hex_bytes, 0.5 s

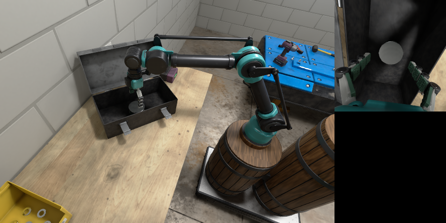R -108 717 682, -1 100 0, 48 1 -88, 106. Camera 824, 6 76 64, 100 -8 0

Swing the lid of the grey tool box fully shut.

7E168520C935588799153
